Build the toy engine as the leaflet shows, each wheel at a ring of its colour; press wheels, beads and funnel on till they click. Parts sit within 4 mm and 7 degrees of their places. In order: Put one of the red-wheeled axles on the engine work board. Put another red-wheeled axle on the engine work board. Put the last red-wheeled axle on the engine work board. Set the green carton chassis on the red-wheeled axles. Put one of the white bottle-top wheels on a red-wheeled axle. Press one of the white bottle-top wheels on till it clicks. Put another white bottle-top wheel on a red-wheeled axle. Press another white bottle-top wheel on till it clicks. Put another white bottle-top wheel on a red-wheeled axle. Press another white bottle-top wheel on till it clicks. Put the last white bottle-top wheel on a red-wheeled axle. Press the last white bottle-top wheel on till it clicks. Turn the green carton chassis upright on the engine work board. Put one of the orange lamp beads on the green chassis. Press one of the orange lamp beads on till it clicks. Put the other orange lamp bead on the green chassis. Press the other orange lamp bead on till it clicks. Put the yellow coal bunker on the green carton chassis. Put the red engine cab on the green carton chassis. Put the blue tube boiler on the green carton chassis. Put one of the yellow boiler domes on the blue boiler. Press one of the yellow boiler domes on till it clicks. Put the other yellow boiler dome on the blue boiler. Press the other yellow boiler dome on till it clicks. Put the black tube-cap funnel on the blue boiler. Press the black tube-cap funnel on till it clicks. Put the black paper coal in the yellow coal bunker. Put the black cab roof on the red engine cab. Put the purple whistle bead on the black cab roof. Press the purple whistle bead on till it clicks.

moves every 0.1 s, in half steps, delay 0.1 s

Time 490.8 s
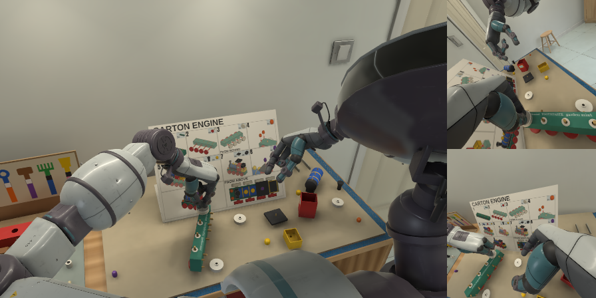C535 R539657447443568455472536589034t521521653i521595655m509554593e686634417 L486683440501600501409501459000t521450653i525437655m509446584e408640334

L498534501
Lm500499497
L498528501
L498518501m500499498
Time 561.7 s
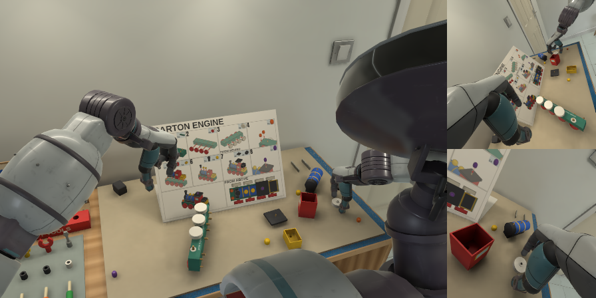C535 R598701468500600501493499600034t521520653i521595655m509554592e706621401 L460646424497600498447496415035t521480653i521404654m509445592e399632311

hold
hold
Rt500504500i500496500
Rt500506500i501495500
Ri501494500
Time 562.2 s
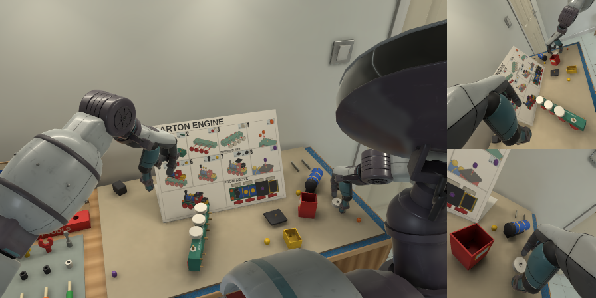C535 R598701468500600500493500600030t521523654i522592655m509554592e706621401 L460646425497600498447496415035t521480653i521404654m509445592e399632311

Rt500505500i501494500
Rt500504500i500495500
Rt500504500i500495500
Rt500505500i501495500
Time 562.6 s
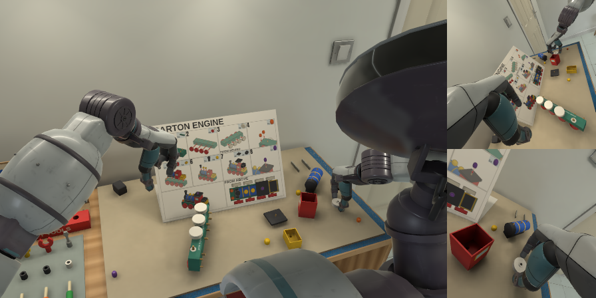C535 R598701468500600500493500600022t522528654i522587655m509554592e706621401 L460646425497600498447496415035t521480653i521404654m509445592e399632311

Rt500505500i501494500
Rt500501499i500498499
Rt500505499i500495499m500500499
Rt500507498i500493498m500499496
hold
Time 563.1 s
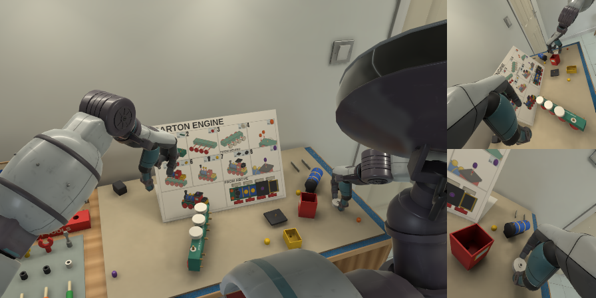C535 R598701468500600500493500600019t522529653i523584655m509554592e706621401 L460646425497600498447496415035t521480653i521404654m509445592e399632311

R500496500t501508499i501493499m500500496 L499498503501502497500
R500488500499500503500m500500496 L501494506503502494500
R498474501497502506500m500500496 L505490513506504485500
R497460502494502510500m500500496 L509484520508506477500
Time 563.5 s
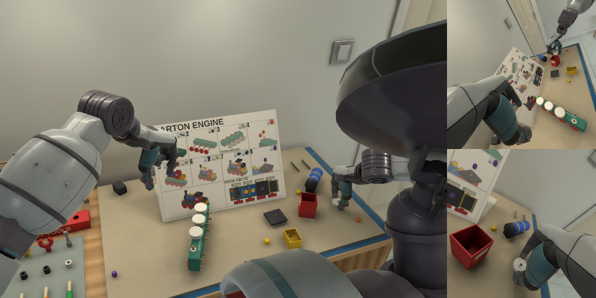C535 R598699468499600500493500600018t522530653i523584655m509553586e706620400 L461645426500600499446499416035t521480653i521404654m509445592e399633311

R489450501493504516500 L509478525512508473500
R480440502490506522500m500500496 L510474529514510469500
R466438501486506528500e507478496 L511476531515510466500e506524499
R450440501484508532500 L512476533516510463500
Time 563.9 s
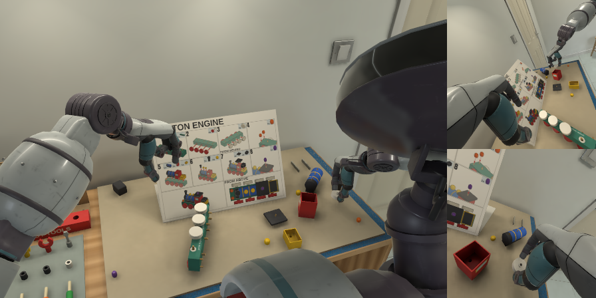C535 R595690468488599495496505600018t522530654i523584655m509554583e708618399 L463641430518598506442515420035t521480653i521404654m509445592e400636311

R437446499483508535500m500501498 L512476533516510463500
R428452499483508535500 L512478533514510464500
R427456500483508535500 L512478533515510466500
R424458500483508535500m500502499 L514478533515510466500
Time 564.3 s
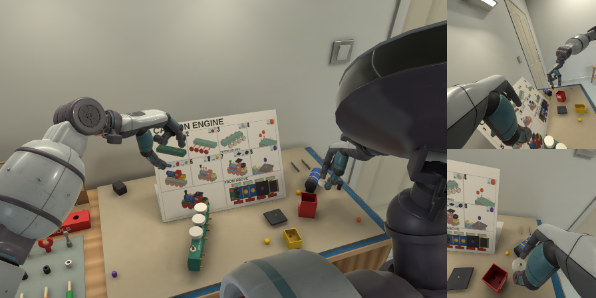C535 R580677467461591484499517599018t522530654i523584655m509554579e706617402 L468635438546588515444541428035t521480653i521404654m509445592e404646315

R426456499486508536500e480504521 L514478533515510466500
R426456499486508536500e480504521 L514478533514510464500
R423456498483508535500e479506524 L514480533514510464500
R425458497483508535500 L514482533514512464500
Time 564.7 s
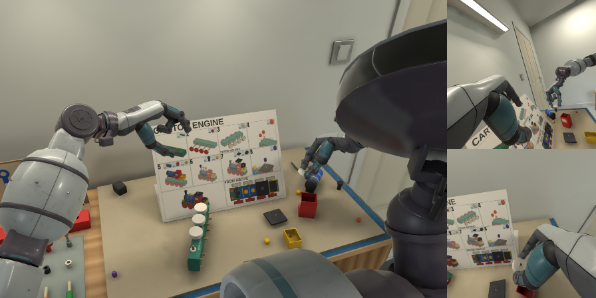C535 R565668467441578478499526597019t522530654i523584655m509556579e702617406 L471630445565574519451559436035t521480653i521404654m509445592e409654320

R425456497485508534500 L514480533517512465500
R427456498485508534500 L517480534515510466500e551554549
R427452498483508535500 L517480534515510466500e554550550
R427450498484510537500 L517478534515510466500e560548553
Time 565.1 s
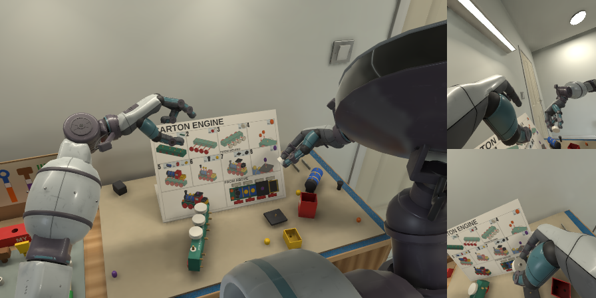C535 R548658466423558474496537593019t522530654i523584655m509556579e697620411 L475625452582553520464577447035t521480653i521404654m509445592e419667330

R427450498484510537500 L519484533513510467500e563546554
R429452497483508535500 L522486531513510470500e561540551
R429448497485508534500 L524492526509506476500
R428448495485508534500 L523494517506504485500
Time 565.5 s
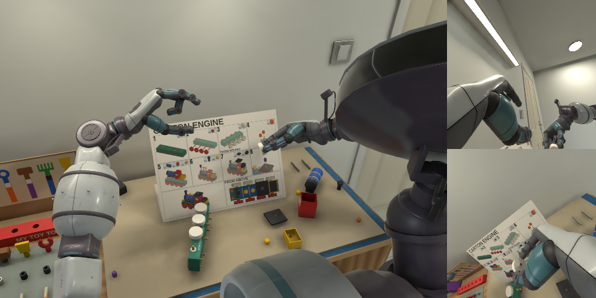C535 R532646466410533473491547588019t522530654i523584655m509556579e690625416 L479620459594530518480589458035t521480653i521404654m509445592e432676341

R428450495485508534500e457536525 L518498508502502492500
R426448496484510537500e451542523 L511500503
R425448494484510537500 L505502502
R427452493485508534500
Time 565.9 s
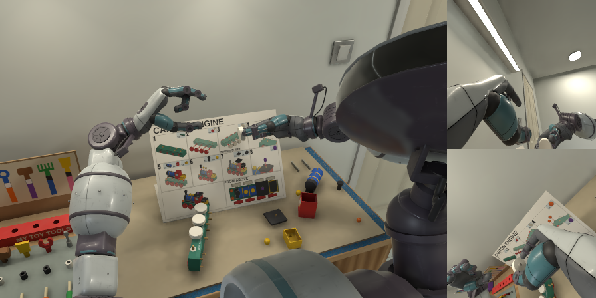C535 R514632465403503477482554583019t522530654i523584655m509556579e677635423 L483619461596522517486591461035t521480653i521404654m509445592e437679345

R435458495486508531500
R443462498488506527500
R457470497491506521500
R471478498494504515500e463540503
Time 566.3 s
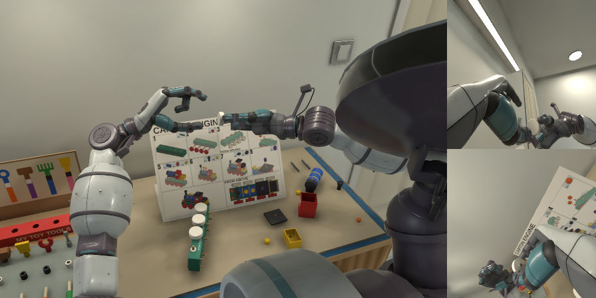C535 R502624464403483481475557578019t522530654i523584655m509556579e667646425 L483619461596522517486591461035t521480653i521404654m509445592e437679345

R483488498496504509500e477528499
R493494499498502504500e485522497
Re491518496
R500502500
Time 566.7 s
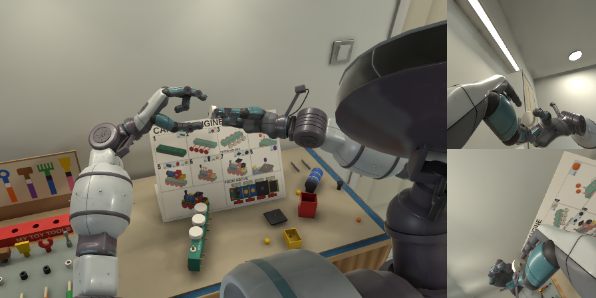C535 R498620464404476484473557577019t522530654i523584655m509556579e661652425 L483619461596522517486591461035t521480653i521404654m509445592e437679345

hold
hold
hold
L506500503502502499500
L514500504502504499500
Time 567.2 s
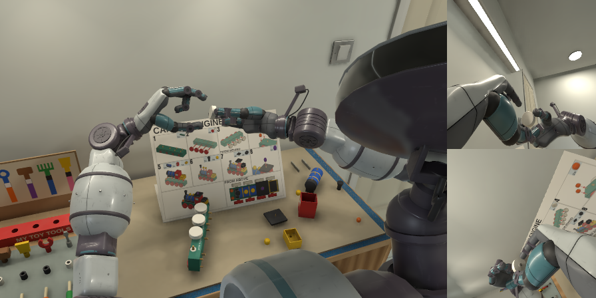C535 R498620464404476484473557577019t522530654i523584655m509556579e661654425 L483619461596522517486591461035t521480653i521404654m509445592e437679345

L522502506499504498500
L527504508499502498500
L529506507
L525504504
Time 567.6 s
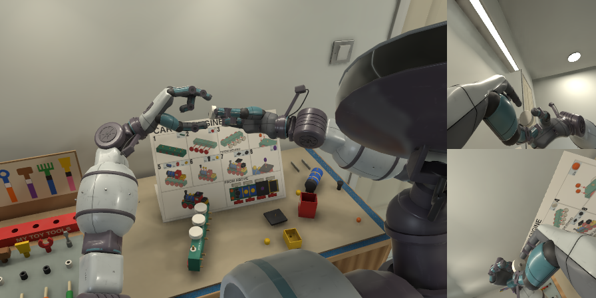C535 R498620464404476484473557577019t522530654i523584655m509556579e661654425 L488619462597521515486591461035t521480653i521404654m509445592e440681347

L517504502
L510502501
L504502500
L502500499
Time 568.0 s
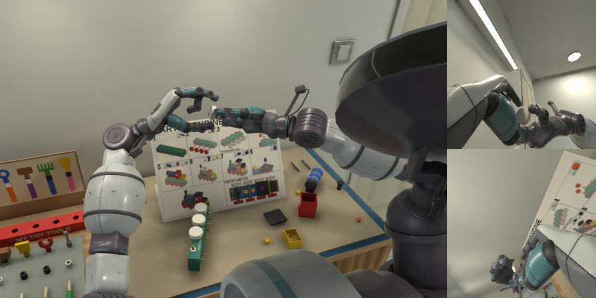C535 R498620464404476484473557577019t522530654i523584655m509556579e661654425 L491620463597521515486591461035t521480653i521404654m509445592e441682348

hold
hold
Lt500496500i500503500
Lt500495500i500505500
Lt500495500
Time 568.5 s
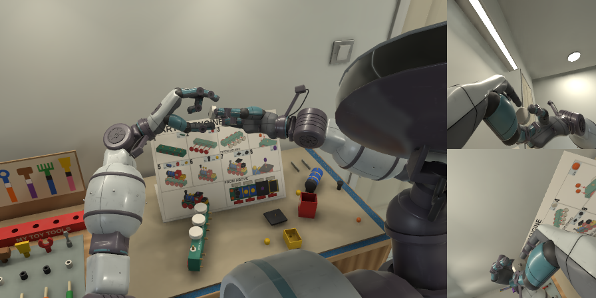C535 R498620464404476484473557577019t522530654i523584655m509556579e661654425 L492620463597521515486591461032t521478653i521406654m509445592e441682348

Lt500496500i500504500
Lt500496500i500504500
Lt500496500i500504500
Lt500496500i500504500
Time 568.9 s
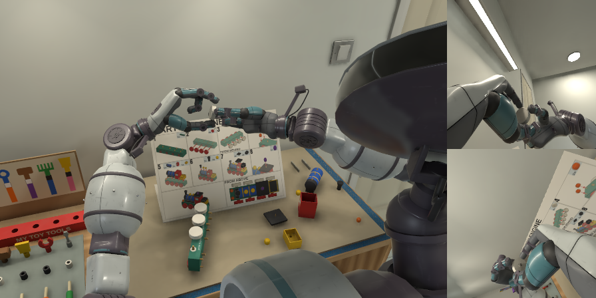C535 R498620464404476484473557577019t522530654i523584655m509556579e661654425 L492620463597521515486591461025t521474653i522410654m509445592e441682348

Lt500496500i500504500
Lt500501500i500504500
Lt500501500i500504500
Li500504501
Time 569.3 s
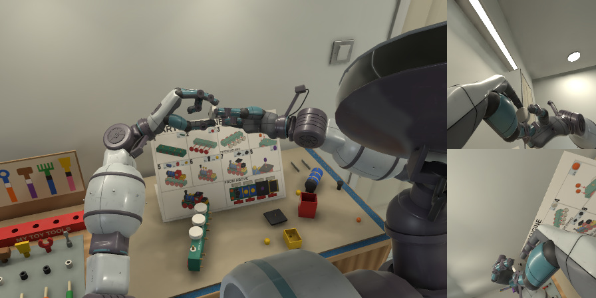C535 R498620464404476484473557577019t522530654i523584655m509556579e661654425 L492620463597521515486591461022t521473653i523415655m509445592e441682348

Li500504500
Lt500496499i500502499
Lt501492499i501504498m500501497
Lt501491498i501505498m500501496
